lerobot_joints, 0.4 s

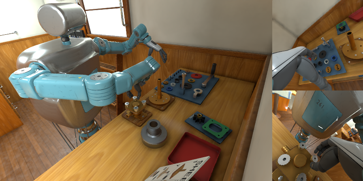R joints 98 1 -95 75 -53 87 86, 378 50 946, 1 -1 -100, -97 25 -1, 31, tips 15 24 124, 24 70 125, 6 70 125. L joints 36 66 -1 130 65 -96 37, 441 356 1041, 0 0 -100, -100 0 0, 96, tips 15 12 123, 21 -106 124, 4 -106 125. Torso joints 276. Base. Camera 630 -548 1397, -31 78 -54, 95 31 -9
{"right_j1.pos": 97.6, "right_j2.pos": 1.3, "right_j3.pos": -94.7, "right_j4.pos": 75.0, "right_j5.pos": -53.3, "right_j6.pos": 87.1, "right_j7.pos": 86.0, "right_grip.pos": 33, "right_thumb_x.pos": 14.9, "right_thumb_y.pos": 23.7, "right_thumb_z.pos": 124.0, "right_index_x.pos": 24.0, "right_index_y.pos": 70.1, "right_index_z.pos": 125.0, "right_middle_x.pos": 6.0, "right_middle_y.pos": 70.2, "right_middle_z.pos": 124.9, "left_j1.pos": 35.7, "left_j2.pos": 66.5, "left_j3.pos": -1.3, "left_j4.pos": 129.7, "left_j5.pos": 64.6, "left_j6.pos": -95.7, "left_j7.pos": 36.6, "left_grip.pos": 100, "left_thumb_x.pos": 15.1, "left_thumb_y.pos": 12.0, "left_thumb_z.pos": 123.1, "left_index_x.pos": 21.2, "left_index_y.pos": -105.7, "left_index_z.pos": 124.2, "left_middle_x.pos": 4.1, "left_middle_y.pos": -106.2, "left_middle_z.pos": 125.3, "t1.pos": 275.9, "forward.pos": 0.0, "left.pos": 0.0, "turn_left.pos": 0.0}

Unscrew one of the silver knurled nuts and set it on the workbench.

{"right_j1.pos": 100.1, "right_j2.pos": 13.8, "right_j3.pos": -99.1, "right_j4.pos": 93.0, "right_j5.pos": -56.9, "right_j6.pos": 59.8, "right_j7.pos": 118.4, "right_grip.pos": 24, "right_thumb_x.pos": 14.9, "right_thumb_y.pos": 27.7, "right_thumb_z.pos": 124.0, "right_index_x.pos": 24.0, "right_index_y.pos": 66.1, "right_index_z.pos": 125.0, "right_middle_x.pos": 5.9, "right_middle_y.pos": 65.3, "right_middle_z.pos": 124.9, "left_j1.pos": 35.7, "left_j2.pos": 66.5, "left_j3.pos": -1.3, "left_j4.pos": 129.7, "left_j5.pos": 64.5, "left_j6.pos": -95.7, "left_j7.pos": 36.5, "left_grip.pos": 100, "left_thumb_x.pos": 15.1, "left_thumb_y.pos": 12.0, "left_thumb_z.pos": 123.1, "left_index_x.pos": 21.2, "left_index_y.pos": -105.7, "left_index_z.pos": 124.2, "left_middle_x.pos": 4.1, "left_middle_y.pos": -106.2, "left_middle_z.pos": 125.3, "t1.pos": 276.1, "forward.pos": 0.1, "left.pos": 0.1, "turn_left.pos": 0.0}
